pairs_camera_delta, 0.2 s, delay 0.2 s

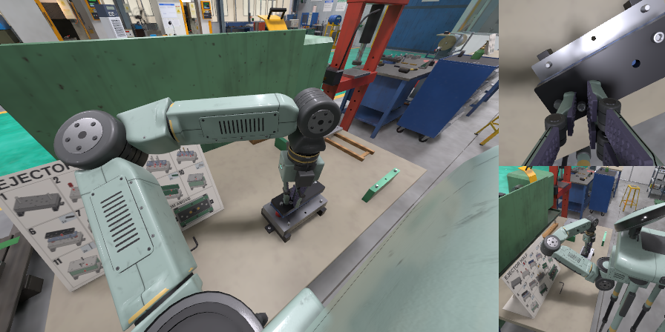R 115 88 458, 1 74 67, 100 -5 5, 11. Base. Camera 504, 0 -74 -67

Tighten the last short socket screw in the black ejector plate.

position x=+4 y=+1 z=-1 rotation rx=+0.3 ry=+30.8 rz=+28.2 grip=-4 | base forward=+0 left=+0 turn_left=+0.0
